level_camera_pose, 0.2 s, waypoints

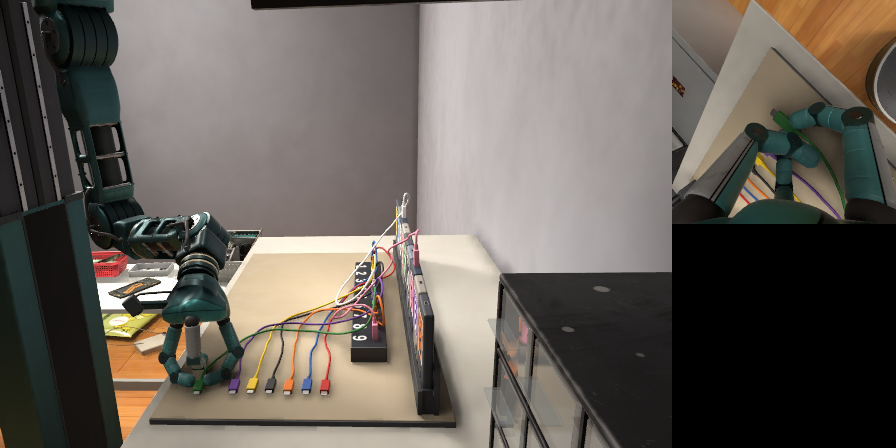R -208 422 651, 4 89 -45, -8 45 89, 24, tips 0 29 107, 14 8 136, -14 8 136. Base. Camera 436, -1 27 96, 100 3 0
R448605413504589455492545589024t500500500i500500500m500500500 B500500500

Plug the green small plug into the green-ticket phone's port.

R452588416516588455499546589009i478487480m522487480
